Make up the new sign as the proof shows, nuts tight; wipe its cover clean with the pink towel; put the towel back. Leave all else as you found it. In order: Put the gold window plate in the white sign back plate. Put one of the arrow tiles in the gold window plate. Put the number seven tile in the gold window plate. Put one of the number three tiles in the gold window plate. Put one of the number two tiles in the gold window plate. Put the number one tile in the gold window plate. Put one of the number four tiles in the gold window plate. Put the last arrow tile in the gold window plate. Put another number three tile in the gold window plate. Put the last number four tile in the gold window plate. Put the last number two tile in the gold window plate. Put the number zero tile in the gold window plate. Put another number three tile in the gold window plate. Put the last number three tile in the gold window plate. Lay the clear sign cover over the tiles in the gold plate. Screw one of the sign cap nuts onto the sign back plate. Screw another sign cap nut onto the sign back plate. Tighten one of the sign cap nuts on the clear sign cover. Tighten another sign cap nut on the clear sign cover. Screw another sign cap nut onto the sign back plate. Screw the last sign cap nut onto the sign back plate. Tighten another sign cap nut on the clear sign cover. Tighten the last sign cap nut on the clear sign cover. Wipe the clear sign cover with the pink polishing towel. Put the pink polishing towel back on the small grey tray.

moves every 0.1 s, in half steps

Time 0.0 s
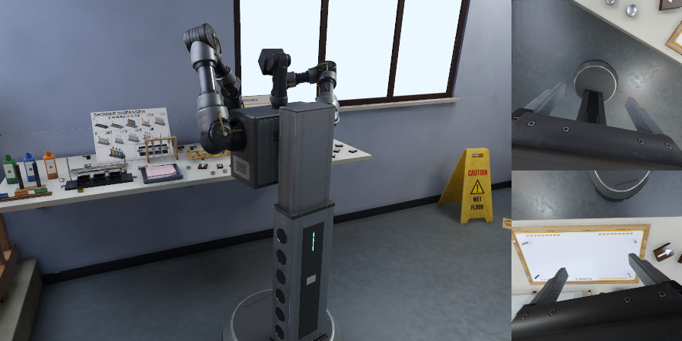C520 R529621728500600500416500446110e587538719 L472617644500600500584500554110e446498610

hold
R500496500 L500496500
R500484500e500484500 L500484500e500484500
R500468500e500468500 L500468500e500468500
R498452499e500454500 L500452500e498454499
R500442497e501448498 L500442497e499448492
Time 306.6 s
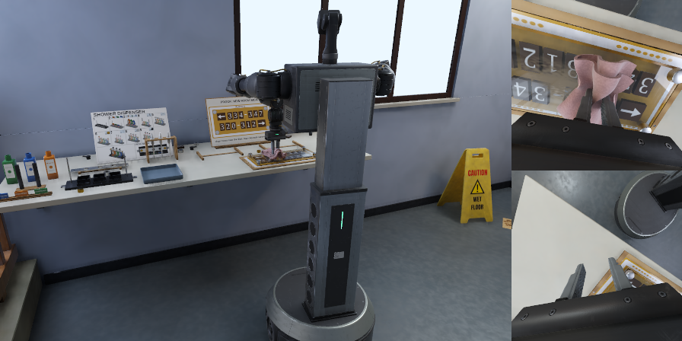C520 R614632754500600500460500408043e669539754 L527650742500600500407500465016e474553725

L582502529
L580502531
L580502531e583502521
L580502531e583500518
L580502528
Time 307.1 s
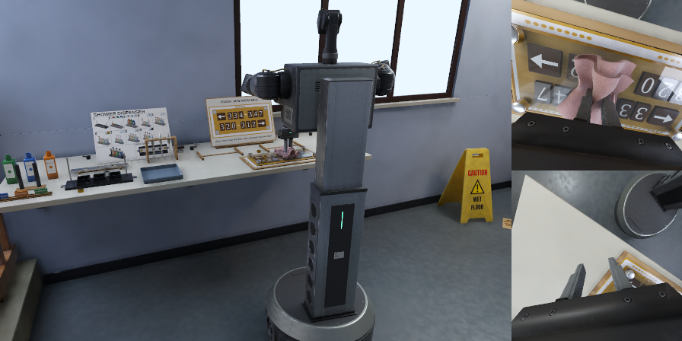C520 R614632754500600500460500408043e669539754 L546650749500600500407500465016e493554731

L576502527
L558500521
L531502512
L494504498
L462504487
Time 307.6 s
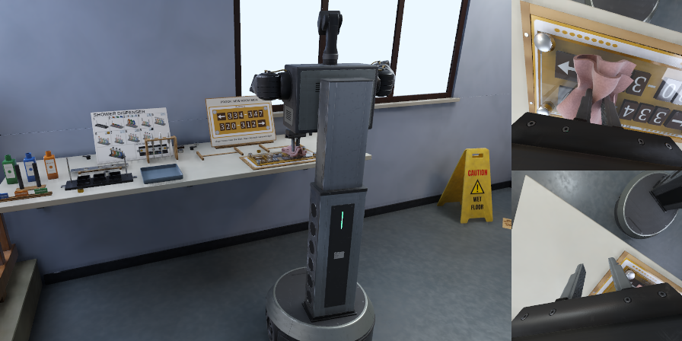C520 R614632754500600500460500408043e669539754 L555650752501600500407500464016e504554732

L436504477
L422502473
L416502471
L414502470
L417502469
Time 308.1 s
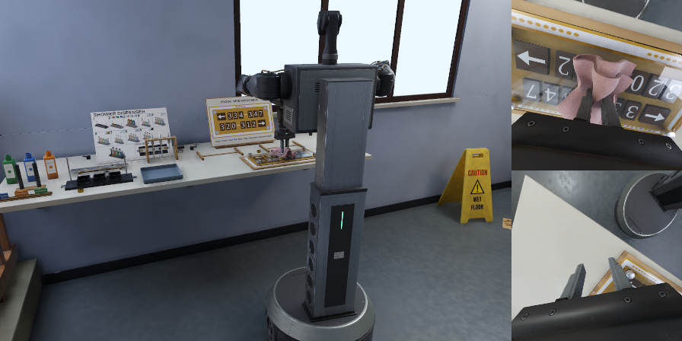C520 R614632754500600500460500408043e669539754 L537650746501600500407501465016e487554730

L415504468e423490477
L415504468
L415502468
L423504472
L432504476
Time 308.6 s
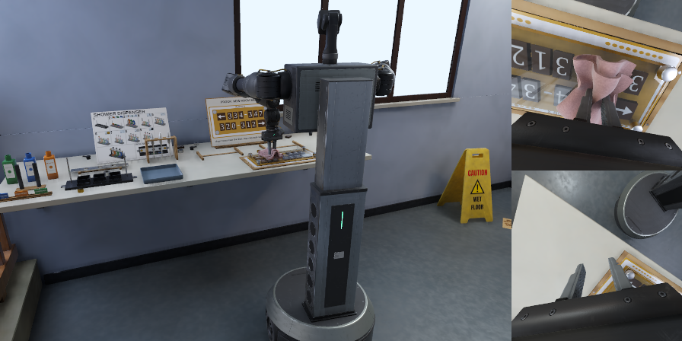C520 R614632754500600500460500408043e669539754 L519650739501600500407501464016e469552723

L451504481
L466502485
L481502492
hold
hold
hold
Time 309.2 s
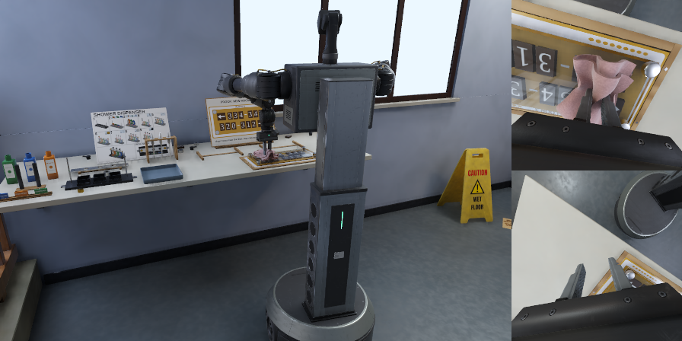C520 R614632754500600500460500408043e669539754 L514650737501600500407501465016e463552720

L496496499
L496486499
L496468499
L496452499
L485440493
